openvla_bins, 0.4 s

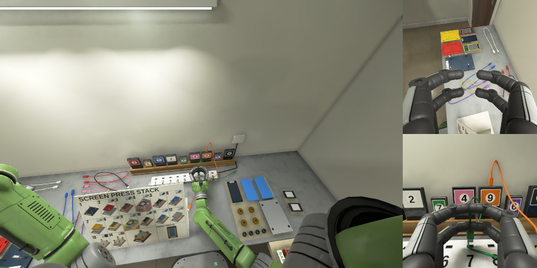R -17 202 805, -10 -74 66, 100 -7 6, 0, tips 19 -5 131, 18 5 132, -18 8 132, -18 -7 132. L -634 239 438, -64 51 58, 11 -69 72, 20, tips 18 18 131, 18 -18 130, -18 -18 130, -18 18 130. Base. Camera 805, 0 -72 -69

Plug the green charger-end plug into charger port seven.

135 119 113 128 128 128 0 128 128 128 128 128 128 128 128 128 128 128 128 128 128 128 128 128 128 40 128 128 128 128 128 128 128 128 128 128 128 128 128 128 128
